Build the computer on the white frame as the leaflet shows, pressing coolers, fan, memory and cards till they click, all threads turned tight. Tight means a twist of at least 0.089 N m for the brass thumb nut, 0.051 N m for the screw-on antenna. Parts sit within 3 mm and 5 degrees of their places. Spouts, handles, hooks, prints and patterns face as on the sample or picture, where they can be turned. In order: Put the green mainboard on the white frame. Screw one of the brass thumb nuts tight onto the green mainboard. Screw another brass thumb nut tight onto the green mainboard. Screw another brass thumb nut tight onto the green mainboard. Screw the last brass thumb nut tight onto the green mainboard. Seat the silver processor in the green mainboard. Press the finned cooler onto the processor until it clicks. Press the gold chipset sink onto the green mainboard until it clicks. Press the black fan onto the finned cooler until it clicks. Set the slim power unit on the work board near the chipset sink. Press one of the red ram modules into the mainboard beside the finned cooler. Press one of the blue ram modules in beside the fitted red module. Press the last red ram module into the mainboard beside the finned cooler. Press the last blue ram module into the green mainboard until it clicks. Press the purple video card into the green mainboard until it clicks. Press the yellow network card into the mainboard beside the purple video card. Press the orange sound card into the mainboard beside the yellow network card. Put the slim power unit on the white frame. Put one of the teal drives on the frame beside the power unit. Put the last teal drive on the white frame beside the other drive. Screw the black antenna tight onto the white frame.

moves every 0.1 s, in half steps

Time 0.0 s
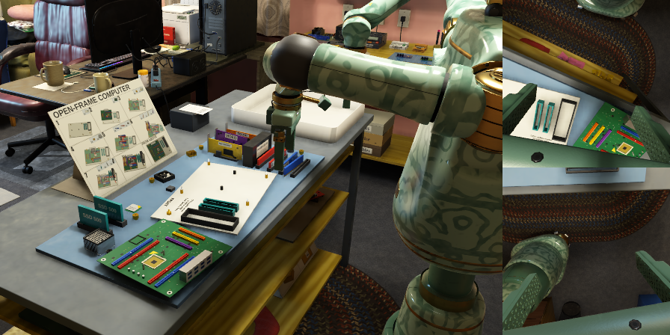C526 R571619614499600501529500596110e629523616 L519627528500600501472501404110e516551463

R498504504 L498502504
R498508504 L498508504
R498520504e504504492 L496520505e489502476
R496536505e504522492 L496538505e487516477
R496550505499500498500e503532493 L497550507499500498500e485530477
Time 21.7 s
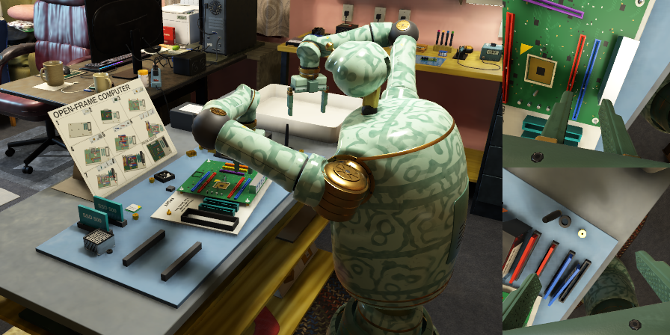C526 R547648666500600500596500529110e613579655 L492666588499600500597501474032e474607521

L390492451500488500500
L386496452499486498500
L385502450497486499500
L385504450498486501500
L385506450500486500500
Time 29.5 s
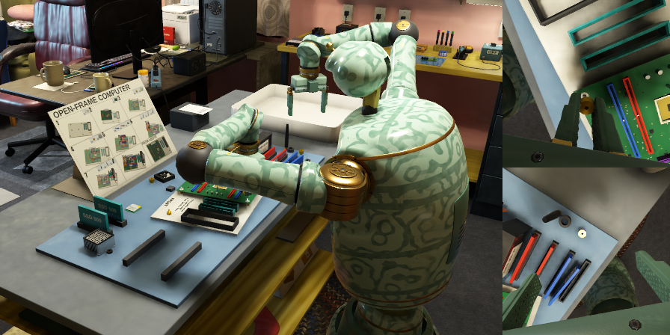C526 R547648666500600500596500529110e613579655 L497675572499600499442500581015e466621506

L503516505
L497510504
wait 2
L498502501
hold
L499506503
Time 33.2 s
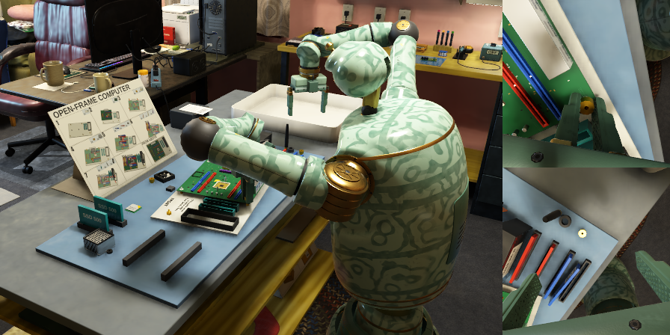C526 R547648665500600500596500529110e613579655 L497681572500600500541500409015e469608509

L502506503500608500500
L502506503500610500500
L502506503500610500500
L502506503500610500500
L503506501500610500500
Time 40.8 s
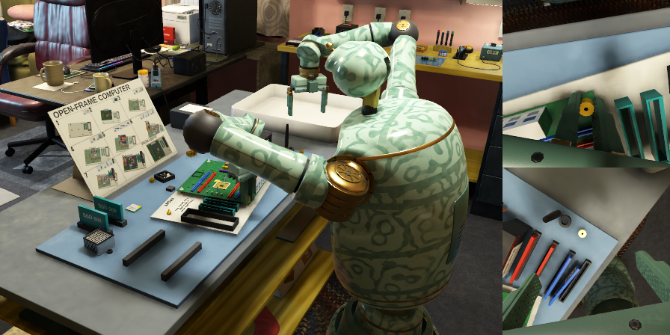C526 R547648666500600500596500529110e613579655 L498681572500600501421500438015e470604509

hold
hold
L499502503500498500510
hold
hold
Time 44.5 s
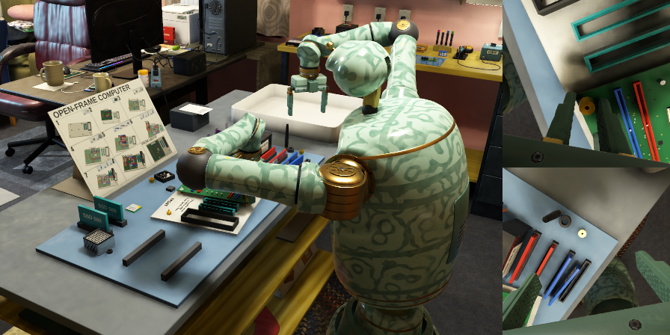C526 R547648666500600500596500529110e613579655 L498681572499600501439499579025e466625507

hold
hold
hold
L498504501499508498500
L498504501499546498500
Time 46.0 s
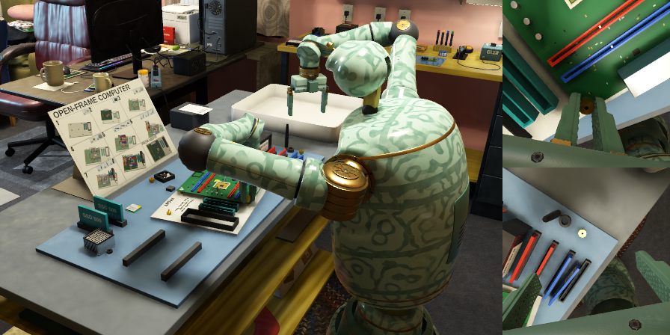C526 R547648665500600500596500529110e613579655 L498681572500600500595500531015e468614508

L499502503500610500500
L500502504500610500500
L500502504500610500500
L500502504500610500500
L500502504502610499500
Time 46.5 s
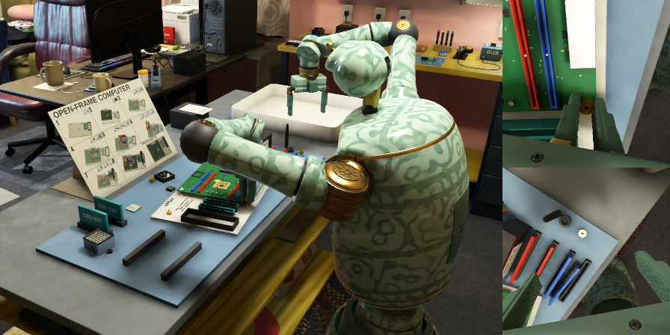C526 R547648665500600500596500529110e613579655 L497681572499600500577500436015e469609509

L500502504502610499500
L502502503500610500500
L502502503500610500500
L502502503500610500500
L501502502500610500500
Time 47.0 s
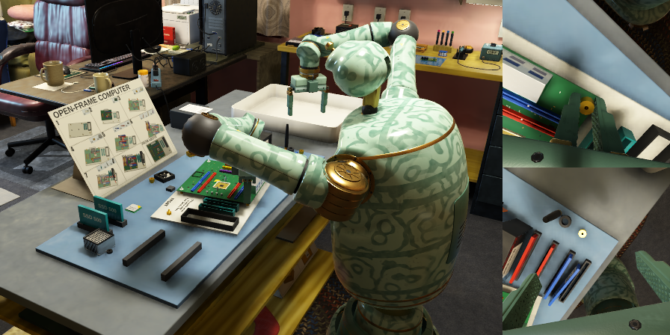C526 R547648666500600500596500529110e613579655 L497681572499600501488500401015e470605509

L501502502499610498500
L501502502499610498500
L501502502500602500500
L501502502500564500500
L501502502500524500500
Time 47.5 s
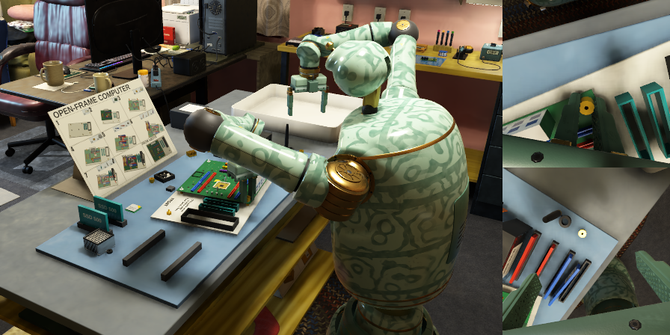C526 R547648666500600500596500529110e613579655 L497681572499600501416500445015e471603510

hold
hold
L500502500499500498510
hold
hold
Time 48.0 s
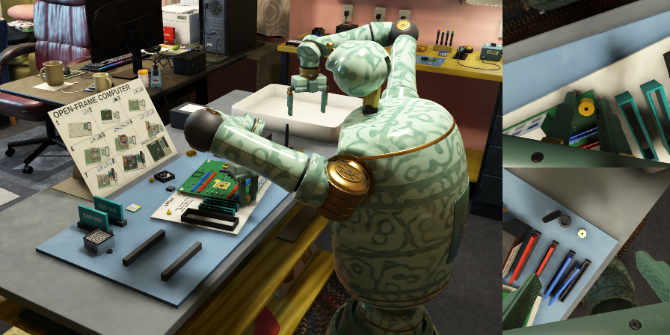C526 R547648666500600500596500529110e613579655 L498681572500600501415500448025e471603510

hold
L497502504500492500500
L499502503500454500500
L498504501500414500500
L497504502500394500500
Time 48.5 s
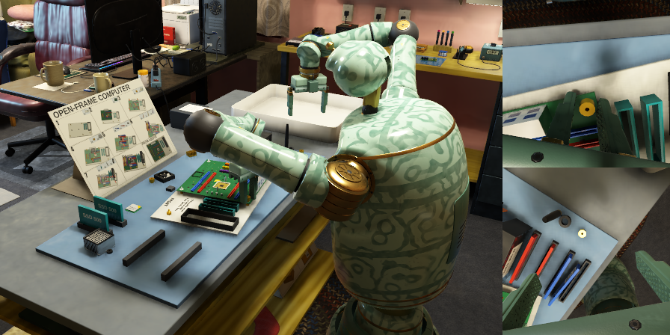C526 R547648666500600500596500529110e613579655 L498681572499600501435500424025e470604510

L497502502500390500500
L499502503499390498500
L499502503500390500500
L497504502500390500500
L498504501500390500500
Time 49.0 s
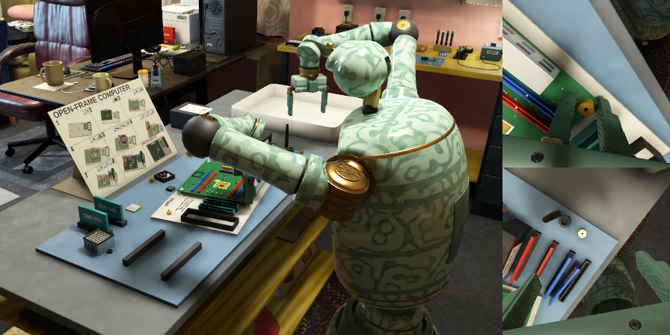C526 R547648666500600500596500529110e613579655 L498681572499600500530500405025e469607509

L497502502502390499500
L498502501500390500500
L497502504500390500500
L497502504500390500500e499498494
L498504501502390499500
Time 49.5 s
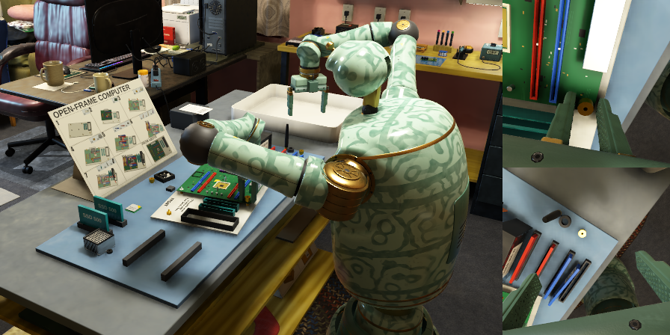C526 R547648666500600500596500529110e613579655 L498681572499600500597501474025e468611509

L498504501500390500500
L498504501499390498500
L497502504500390500500
L497502502500390500500
L498504501500390500500
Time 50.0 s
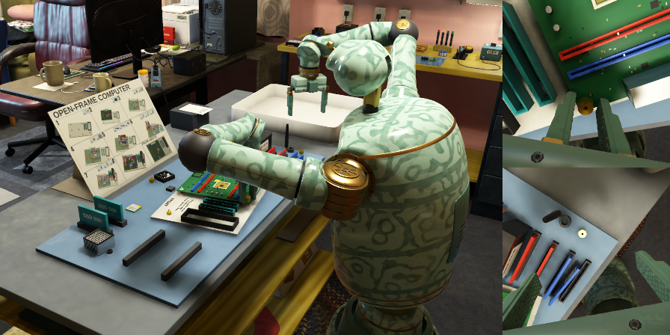C526 R547648666500600500596500529110e613578655 L498681572499600500573500568025e467615508

L499502503500390500500
L499502503500390500500
L497502502500390500500
L497504502500390500500
L498504501499390498500
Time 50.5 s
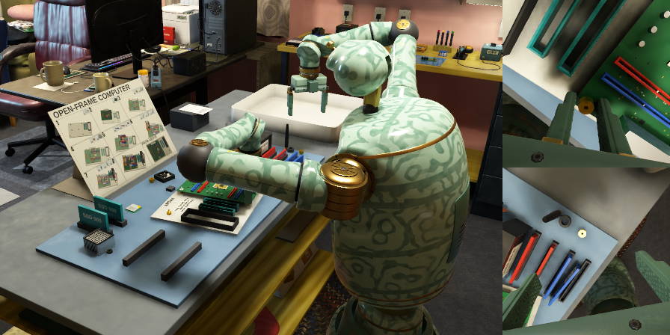C526 R547648666500600500596500529110e613578655 L498681572499600500482499598025e467621507

L498504501501390497500
L498502501500390500500
L498502501500398500500
L497504504500434500500
L497504504
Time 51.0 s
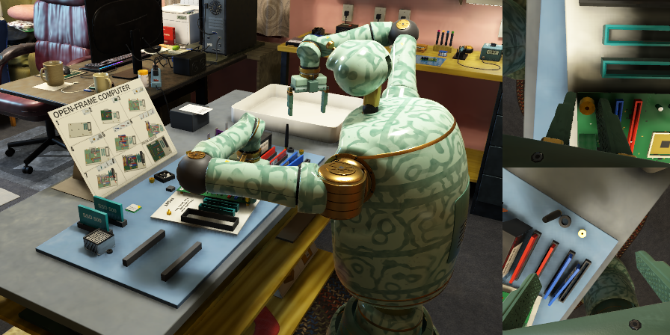C526 R547648666500600500596500529110e613578655 L498681572499600501413499548025e466628507

L499502503500496500500
L498502501500500500486
hold
hold
hold
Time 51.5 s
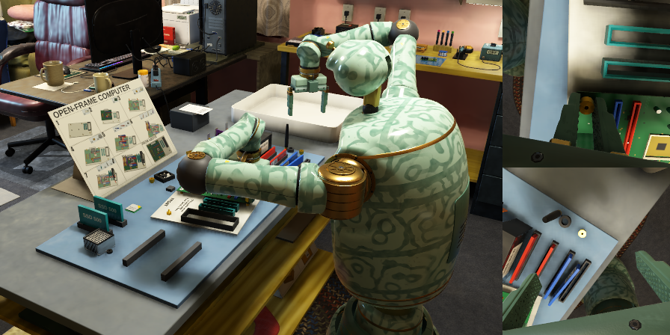C526 R547648666500600500596500529110e613578655 L498681572499600501412499547016e466628507

L498504501499508498500
L498504501499544498500
L498504501500584500500
L498504501500606500500
L498504501500610500500
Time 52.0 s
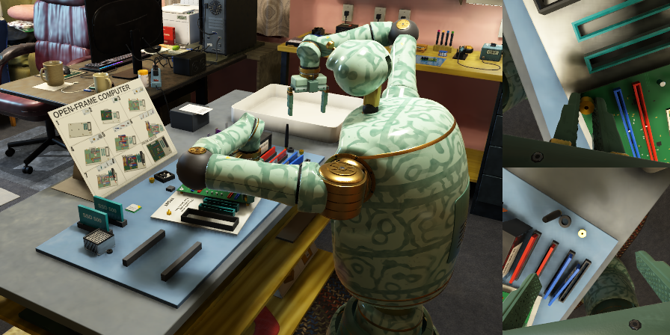C526 R547648666500600500596500529110e613578655 L498681572500600501446499584016e466624507

L498504501500610500500
L498504501501610502500
L498504501501610502500
L499504503500610500500
L499504503498610501500
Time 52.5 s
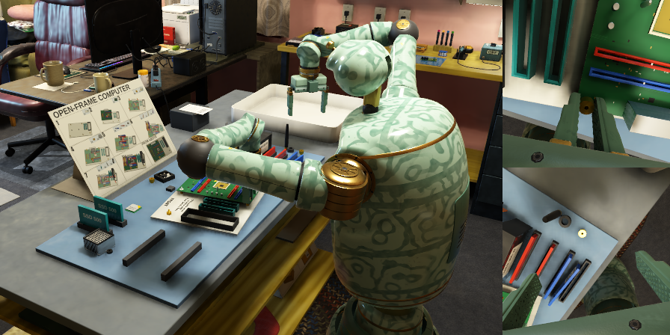C526 R547648665500600500596500529110e613578655 L498681572500600501542499591016e467618507

L499504503500608500500
L499502503500610500500
L497502504500612500500
L497502504500610500500
L499502503500610500500
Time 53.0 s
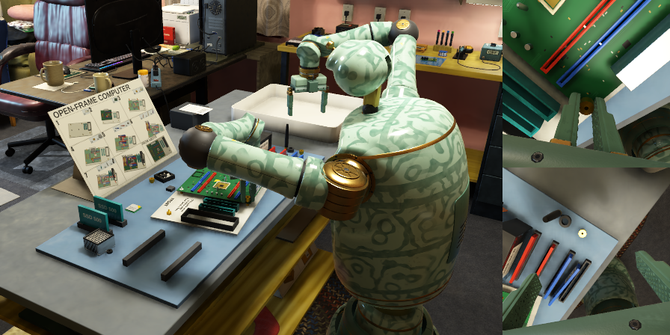C526 R547648666500600500596500529110e613578655 L498681572499600500599501514015e468612508

L499502503500610500500
L499502503500612500500
L499502503500612500500
L498502501499610498500
L498502501499610498500
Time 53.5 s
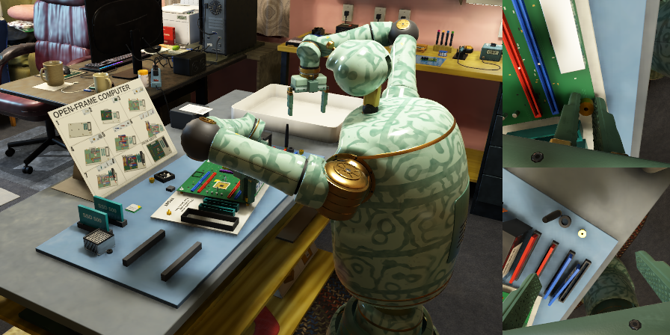C526 R547648666500600500596500529110e613578655 L498681572499600500565501424016e469608509

L498502501500610500500
L499502503500612500500
L499502503500610500500
L497502502500610500500
L497502502500602500500
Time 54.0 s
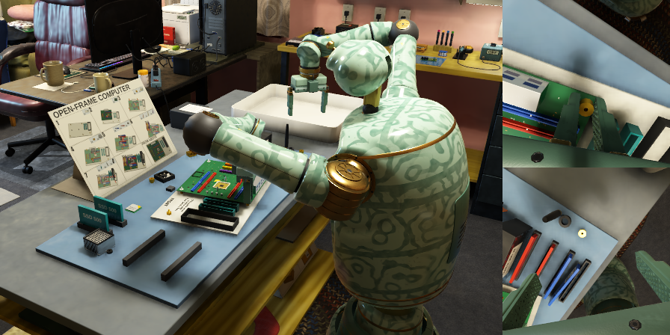C526 R547648665500600500596500529110e613578655 L498681572499600501472500404016e470605509

L497502504500566500500
L499502503500526500500
hold
hold
L497502504500524500500
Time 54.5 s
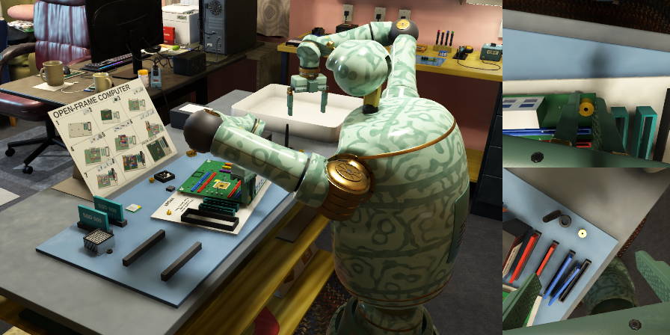C526 R547648665500600500596500529110e613578655 L498681572499600501445500417016e471604510

L497502504500542500500
L497502504500532500500
L499502503499512498500
hold
hold
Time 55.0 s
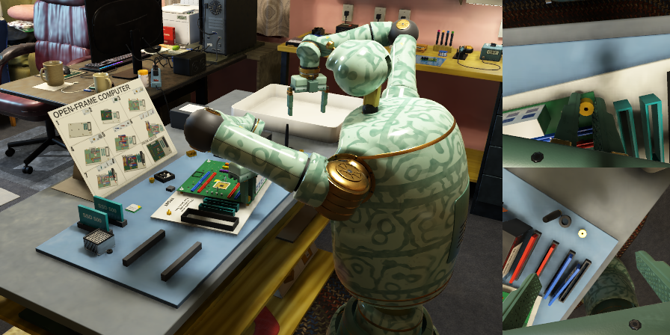C526 R547648665500600500596500529110e613578655 L498681572500600500428500430015e471603510

L499502503500500500511
hold
hold
hold
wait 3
R500500504
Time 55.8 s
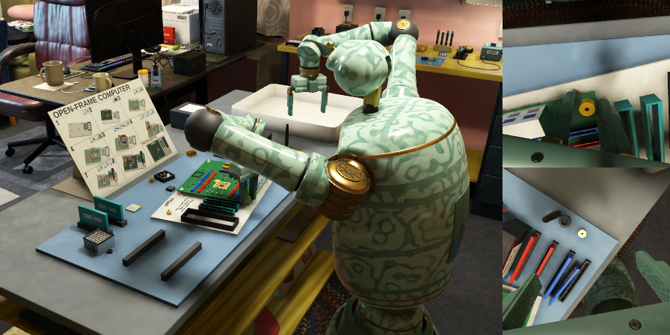C526 R547648666500600500596500529110e613578655 L498681572499600500428500430026e471603510

R505498509500502500500
R512496514501506502500
R520496519501508502500
R526496522499508503500e564518492
R531496522497508504500e570524493
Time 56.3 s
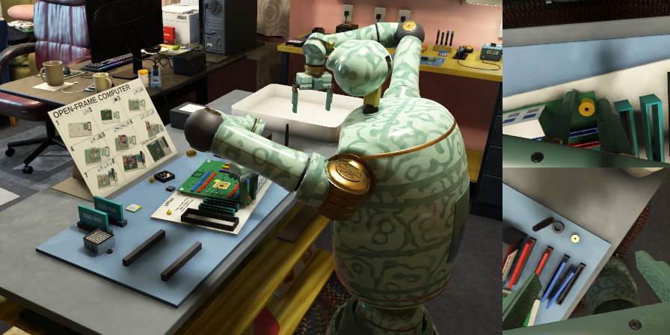C526 R552646669498600500597502525110e619581655 L498681572499600500428500430026e471603510

R536498523497510504500e572526490
R538500522497512504500e573528487
R539504520497510504500e571536488
R538510518495510503500e572542490
R536514514493508504500e568548490
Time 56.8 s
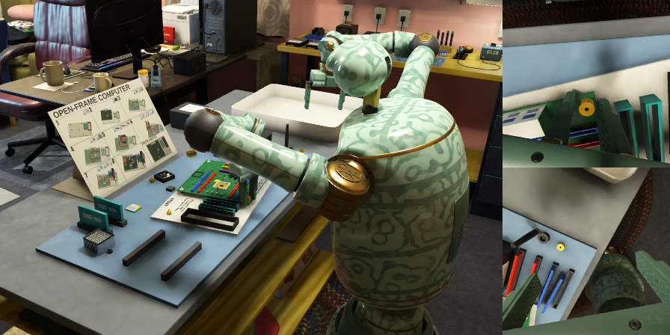C526 R563646674493600497599507515110e632590655 L498681572499600500428500430026e471603510

R528518509491506505500e561552491
R521524504490504506500e553554493
R513526499489502504500e545556495
R506528494490498503500e536560498
R495528491490494503500e525556500
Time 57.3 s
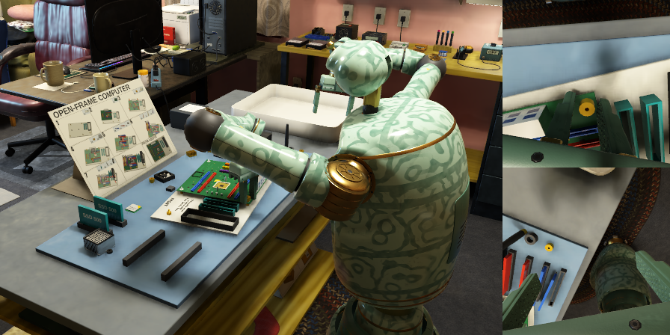C526 R570652675487598488598514511110e641608658 L498681572499600500428500430026e471603510

R486526487490492503500e514546501
R478522485492490502500e506540503
R472516483494486501500e495534507
R466510485496484500500e490530510
R462504485499484498500e486524512
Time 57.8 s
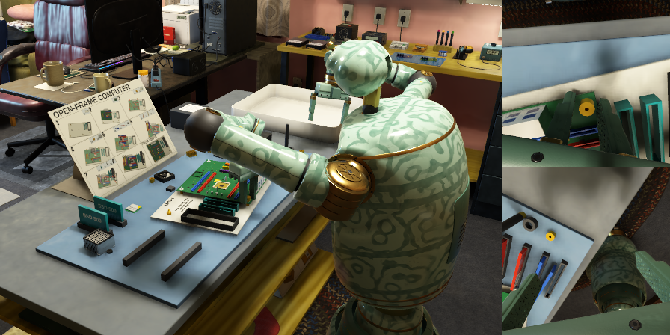C526 R565657670487597480596517520110e636622664 L498681572499600500428500430026e471603510

R462498485503484498500e482512512
R462494485505484497500e480506509
R464488486507484496500e480502509
R466484489509484495500e478496510
R469482490510486497500e480490509
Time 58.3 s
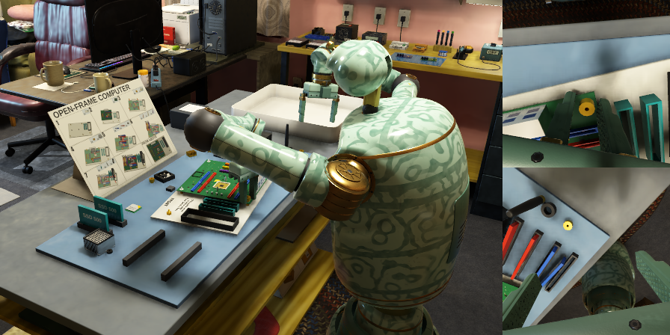C526 R556655666493598484593513535110e624625669 L498681572499600500429500430026e471603510

R473478492511490496500
R476478495513490495500
R478478498511492496500
R483480498511494496500e497476502
R488482500510496497500e510450494 Le501488497
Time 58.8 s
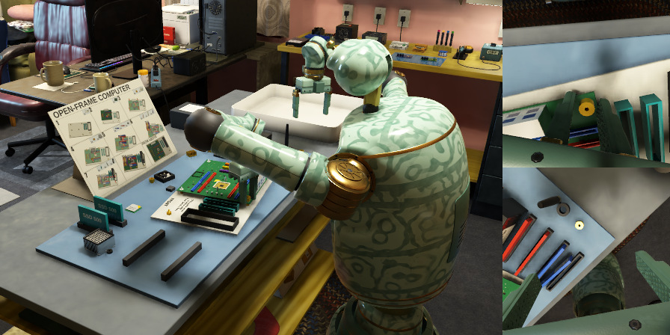C526 R550649664498600494590505544110e615623671 L498681572499600500428500430026e471603510

R491484500510496497500e515454494 Le501488497
R491488500507498496500
R492492502505498497500
hold
hold
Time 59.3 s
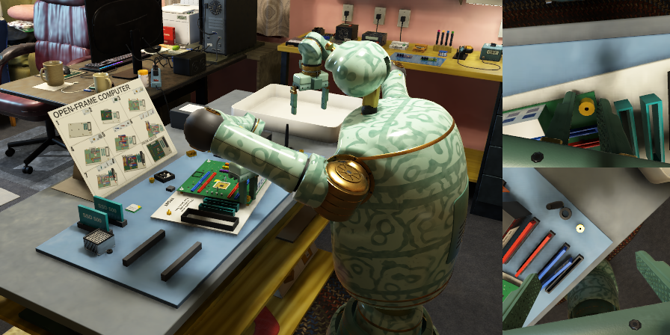C526 R549645664500600500589500546110e614616671 L498681572499600500428500430026e471603510

R497502499
hold
hold
hold
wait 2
R495502498
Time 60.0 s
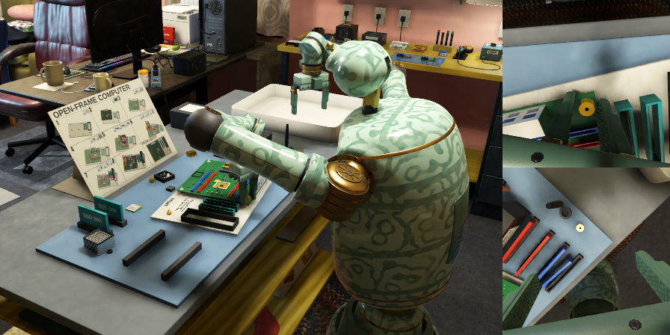C526 R549645664500600500589500546110e614616671 L498681572499600500428500430026e471603510

hold
hold
hold
R497518502500498500460 L497482502
R496538505500498500460 L496464500500498500500
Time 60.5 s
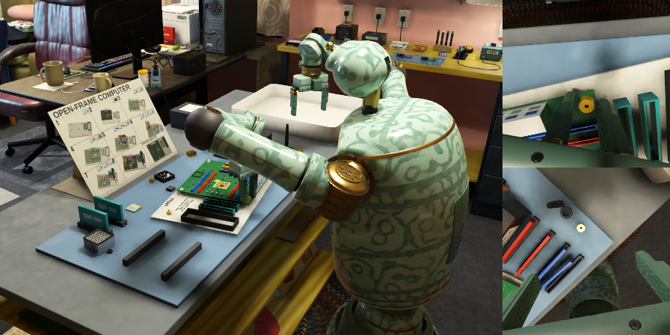C526 R549647664500600500589500547095e614616671 L498678572499600500429500430026e471602510

R493570508500496500460 L490456490500492500500
R492596514500494500460 L484456475500484500500
R491608512500492500460 L467454450499466498500
R491604512500492500500 L453452423499452498500
R491580509500494500500 L441452402499440498500
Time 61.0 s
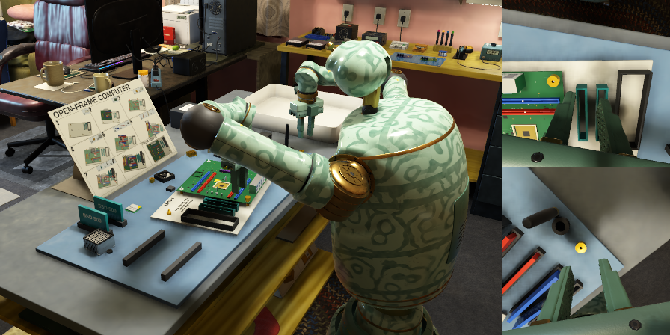C526 R547671667500600500586500552030e616623671 L490665559500600501451500413026e471595495

R494552506500496500500 L436454394500434500500
R496540505 L434456390498430501500
R497538504 L434460390497430499500
R498526501 L434464390497430499500e542496371
L434466390497430499500e546508378
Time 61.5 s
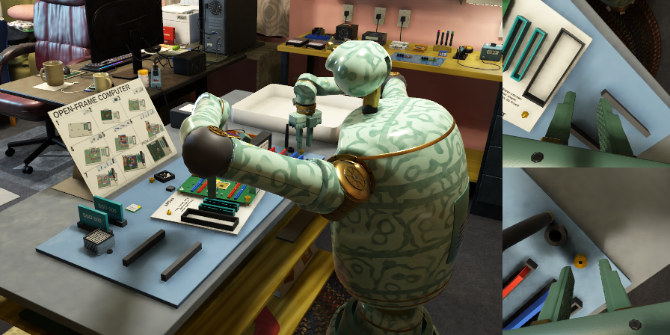C526 R547680667500600500585500552030e616625671 L474653530500600501512501401026e476594462

L434468390497430499500e545526388
L431470389497430499500e542544399
L431474389497430499500e542552408
L434478390497432499500e544550418
L439486399497436499500e539546435
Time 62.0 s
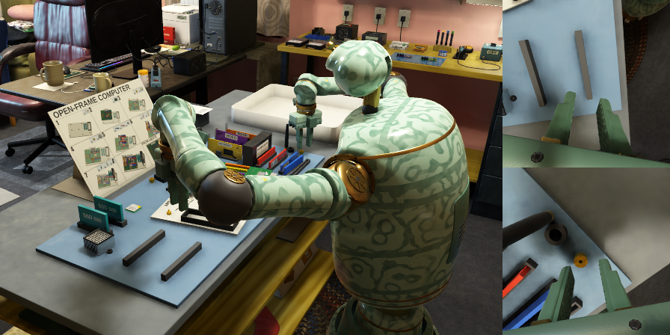C526 R547680667500600500585500552030e616625671 L457645500501600501568500426026e485605440

L446494411498444501500e536542446
L458510437498458501500e529534458
L473520460497474499500
L485518481497486499500
hold
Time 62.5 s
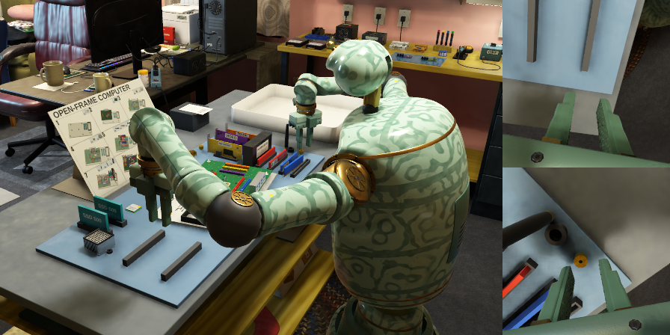C526 R547680667500600500585500552030e616625671 L450647487501600501585500448026e489611433

L495504503498500501500
hold
R495504503
R490510503
R487518505
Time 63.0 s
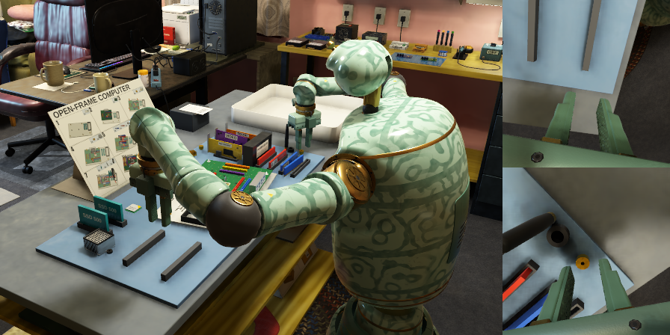C526 R546680667500600500585500553030e615625671 L450647488500600500585500448026e488611433

R489528504500498500500
R493530504
R497524502
R497518502
hold
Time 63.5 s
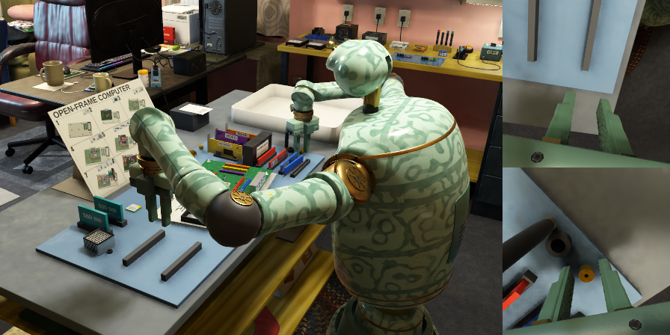C526 R545686668500600500585500553030e613626672 L450647488500600500585500448026e488611433

hold
hold
R498502501500500500470
hold
hold
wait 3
